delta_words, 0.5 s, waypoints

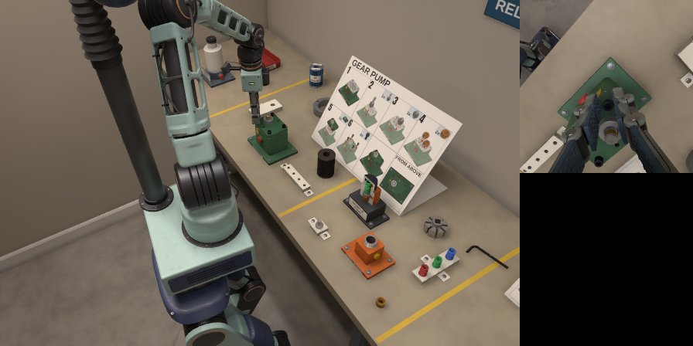R -66 823 1086, 0 100 0, 3 0 100, 19. Base. Camera 1805, -5 71 71, 100 6 0

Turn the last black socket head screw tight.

R right 1 up 1 near 4 ccw 43 close 17 B500500500
